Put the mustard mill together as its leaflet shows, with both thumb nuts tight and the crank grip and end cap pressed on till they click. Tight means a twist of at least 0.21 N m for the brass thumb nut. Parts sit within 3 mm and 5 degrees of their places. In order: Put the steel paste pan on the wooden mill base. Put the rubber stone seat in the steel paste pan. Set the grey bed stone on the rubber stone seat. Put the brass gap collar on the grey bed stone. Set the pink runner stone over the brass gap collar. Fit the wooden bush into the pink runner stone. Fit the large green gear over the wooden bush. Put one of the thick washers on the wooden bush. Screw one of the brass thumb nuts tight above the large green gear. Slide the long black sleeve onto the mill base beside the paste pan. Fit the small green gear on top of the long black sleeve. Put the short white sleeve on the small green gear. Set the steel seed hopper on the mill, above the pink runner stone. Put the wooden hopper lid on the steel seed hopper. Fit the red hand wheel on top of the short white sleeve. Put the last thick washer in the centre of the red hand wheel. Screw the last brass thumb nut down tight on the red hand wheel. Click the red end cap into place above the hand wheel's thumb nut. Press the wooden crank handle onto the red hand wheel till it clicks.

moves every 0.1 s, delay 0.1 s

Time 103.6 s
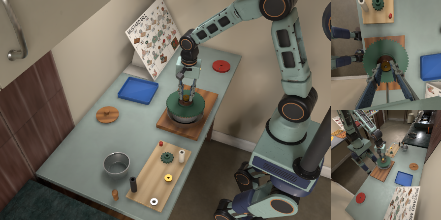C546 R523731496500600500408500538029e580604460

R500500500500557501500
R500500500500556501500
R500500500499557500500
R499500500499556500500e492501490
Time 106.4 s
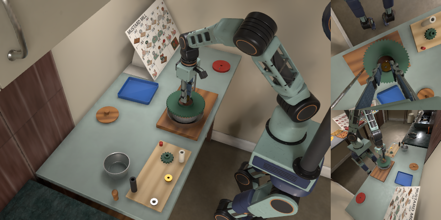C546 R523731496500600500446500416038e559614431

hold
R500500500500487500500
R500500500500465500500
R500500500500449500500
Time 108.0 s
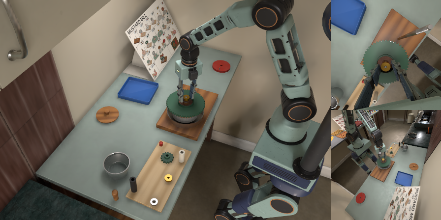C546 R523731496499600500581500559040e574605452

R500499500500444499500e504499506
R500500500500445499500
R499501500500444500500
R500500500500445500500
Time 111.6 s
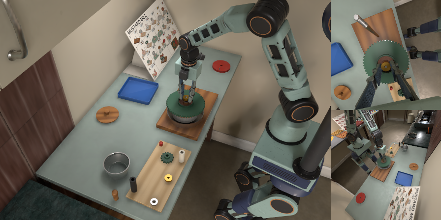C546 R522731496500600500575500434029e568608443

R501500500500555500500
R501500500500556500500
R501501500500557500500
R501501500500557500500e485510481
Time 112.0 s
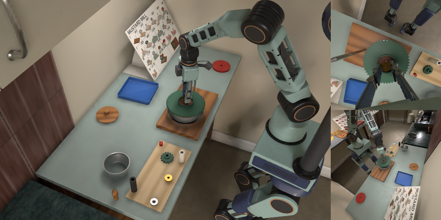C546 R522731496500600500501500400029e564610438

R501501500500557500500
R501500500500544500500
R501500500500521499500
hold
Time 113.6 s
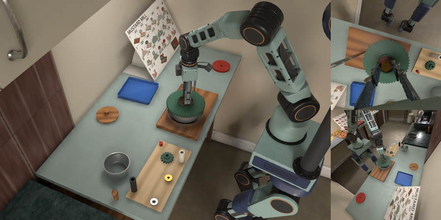C546 R523731496500600500530500405039e565609440

R500499500500448500500
R500499501500448500500
R500500500501448500500
R500500500501449500500
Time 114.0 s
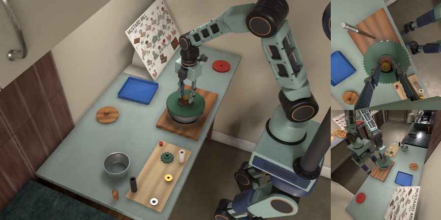C546 R523731496500600500589501455039e570607445

R500500500500449499500
R500500500500449499500
R500500500500448500500
R500500500500448500500
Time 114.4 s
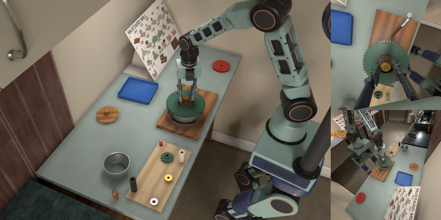C546 R523731496500600500595500531039e573605450

R500500500500448500500e505499506
R500500500500448500500
R500500500500448500500
R500500500500449500500
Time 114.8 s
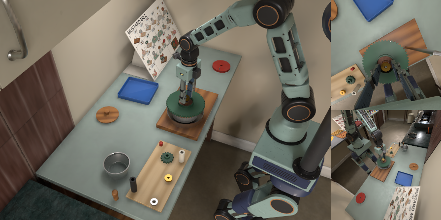C546 R523731496500600500546500589039e575605454

R500500500501448500500
R500500500501448500500
R500500500500448499500
R500500500500448499500
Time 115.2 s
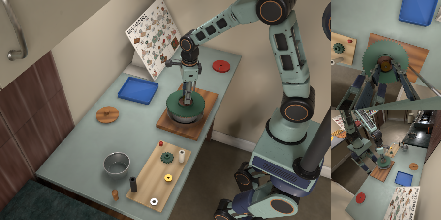C546 R523731496500600500469500595039e578605457

R500500500500448500500
R500500500500449500500
R500500500501448500500
R500500500501448500500
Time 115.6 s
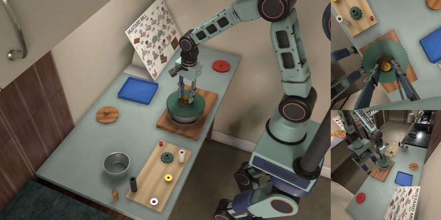C546 R523731496500600500411500545039e580605461

R500500500500448500500
R500500500500449500500
R500500500500449500500
R500500500500452500500e503500504
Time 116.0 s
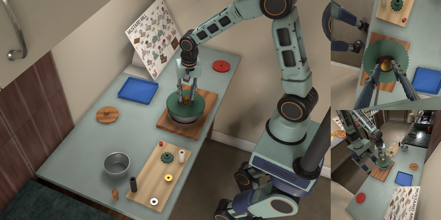C546 R523731496500600500405500469039e582605465

R500500500500468500500
R500500499500485500461
hold
R500500500
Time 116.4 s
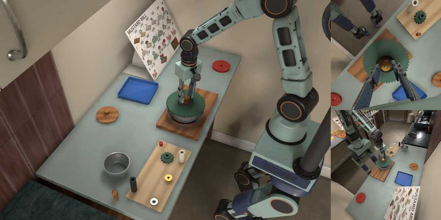C546 R523731496500600500419500441039e583605465

hold
hold
hold
hold
hold
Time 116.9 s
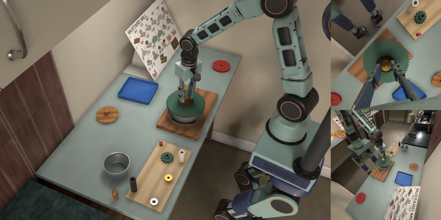C546 R523731496500600500419500442029e582605465

hold
hold
R500500500500504500500
R500500500500524500500
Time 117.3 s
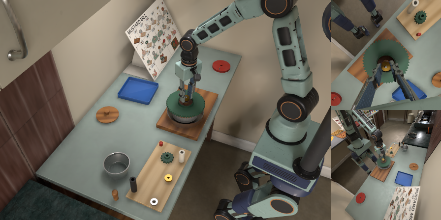C546 R523731496500600500418500442029e582605465

R500500500500545500500
R500500500500554500500
R500500500499556500500
R500500500499556501500
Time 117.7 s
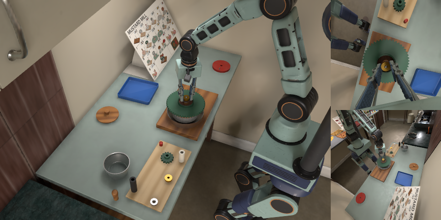C546 R523731496500600500400500505029e580605462

R500500500500557501500
R500500500500557500500
R500500500500556500500
R500500500500556500500
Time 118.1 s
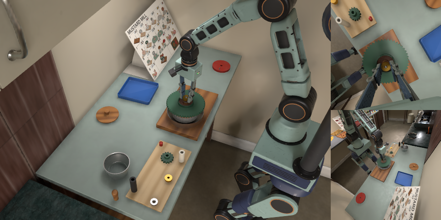C546 R523731496500600500438500578029e579605458

R500500500500557500500
R500500500500557501500
R500500500500556501500
R500500500499557500500e492501489
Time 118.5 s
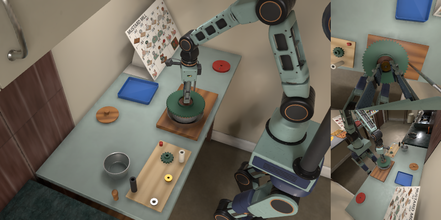C546 R523731496500600500518500598029e577605455

R500500501499557500500
R500500501500556500500
R500500501500556501500
R500500501500556501500
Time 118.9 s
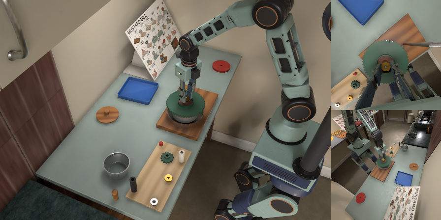C546 R523731496500600500586500550028e573606450

R500500501500556500500
R500500501500557500500
R500500501500557500500
R500500501500557500500e489505485
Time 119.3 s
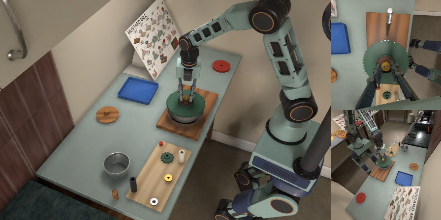C546 R522731496500600500595500468028e570607446

R500500501500557500500
R500501500500558500500
R501500500500553500500
R501500500500534500500
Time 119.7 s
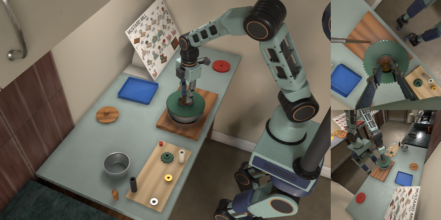C546 R522731496500600500540500408029e565609440

R500500500500513500500
hold
hold
hold
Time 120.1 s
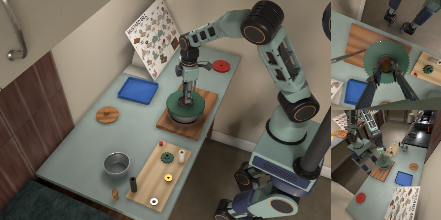C546 R523731496500600500521500402029e565610439

hold
R499500500
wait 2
R499500500500522500500
R499500500500540500500
R500500500500529500500
hold
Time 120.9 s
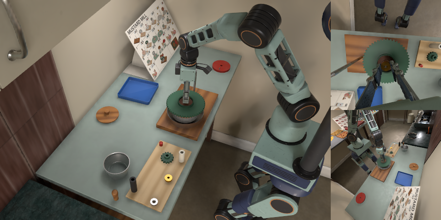C546 R522731496500600500484500401029e562611436

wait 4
R502500500
hold
hold
R502500499500522500500
R502500499500540500500
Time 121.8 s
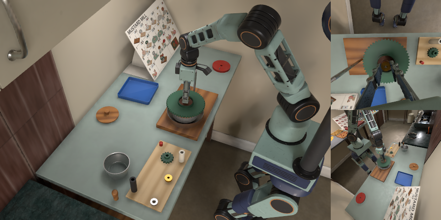C546 R522731496500600500479500402029e562612435

R500500500500530499500
R499500501500511499500
hold
hold
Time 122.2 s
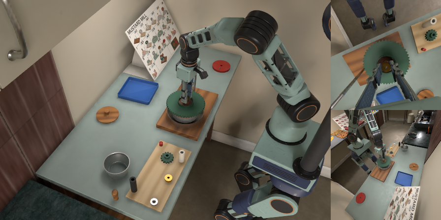C546 R523731496501600500447500415028e560613432

R500500501500500501511
Re499501497
hold
hold
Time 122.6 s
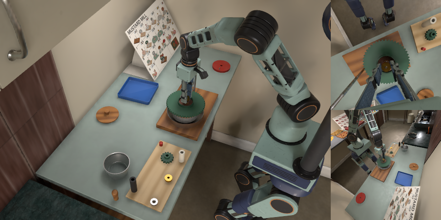C546 R523731496500600500447500415039e559614432

hold
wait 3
R499500500
hold
hold
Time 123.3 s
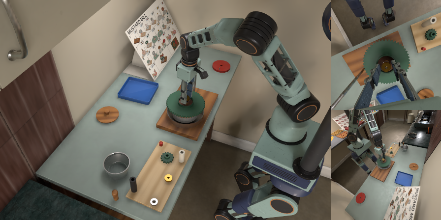C546 R523731496500600500447499415040e559614432

hold
R500492500
R499484499
R498477496
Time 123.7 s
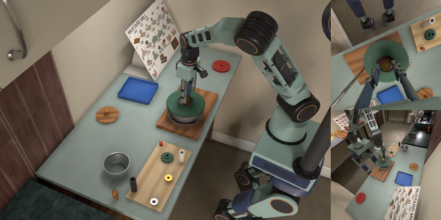C546 R522728496499600500447499415040e561613431

R495476491500499499500
R487481478500490499500
R480489464500479500500
R475494455500472500500
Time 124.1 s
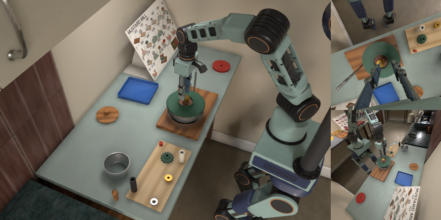C546 R517720486500600500461500408040e567609427

R474497453500469500500
R474500452500468500500
R474502452500468500500
R474502453500468500500
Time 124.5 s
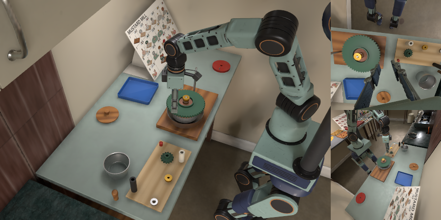C546 R506719466500600501507501400040e570608422

R473503452499468500500
R474504452499468500500
R474506453500468500500
R474506453500468501500
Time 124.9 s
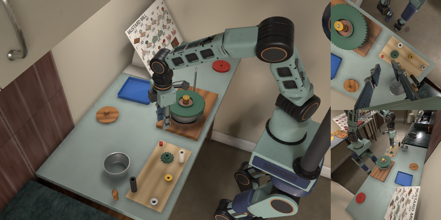C546 R495721445501600501553500415040e568611417

R474507453499468501500
R474508454499469500500
R474509455499470500500
R475510454499470501500
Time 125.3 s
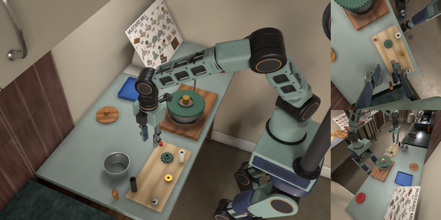C546 R483725424501600501587500450040e561617413

R475511454499469501500
R475514455500470501500
R477516460500474501500e483523487
R484516471499484501500e487519489
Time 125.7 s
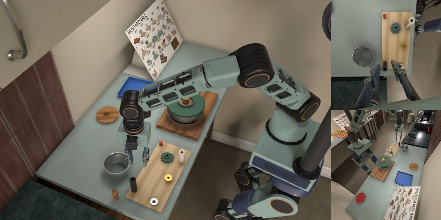C546 R473731405500600501600500492040e554626408

R491513484
R496508493
R499504498
hold
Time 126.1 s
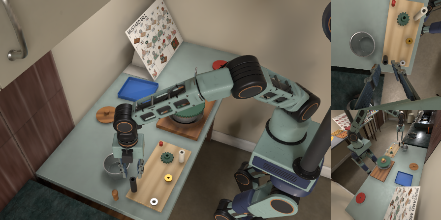C546 R470735401500600500600500497040e551630406

R500500500500500500500
hold
R500500500
hold
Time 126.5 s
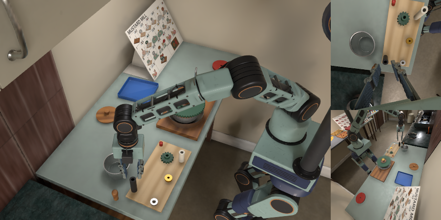C546 R471735401500600500600500497040e551630406

hold
R500504502
R499510504
R499517503
R500520502
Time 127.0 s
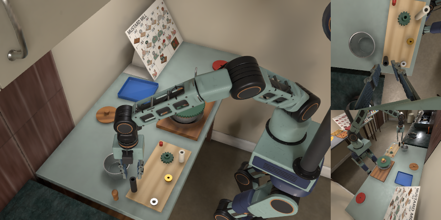C546 R470739402500600500600500497040e550632406

R500518501
R500512500
R500506500
R500503500
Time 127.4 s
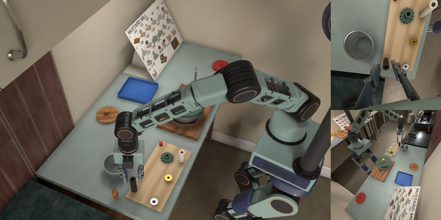C546 R470744402500600500600500497040e548634405

hold
hold
R500500500500500500461
hold
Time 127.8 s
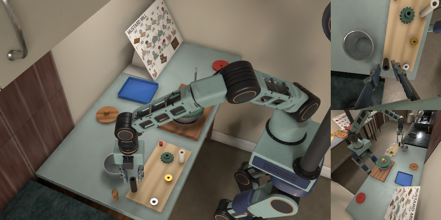C546 R470745402500600500600500497039e548634405

hold
hold
hold
hold
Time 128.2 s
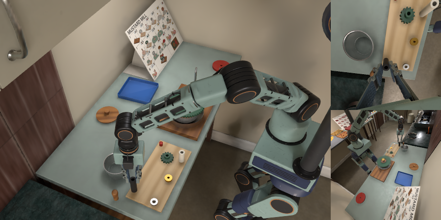C546 R470745402500600500600500497023e548634405

hold
hold
R501492501
R503483505
R508473516
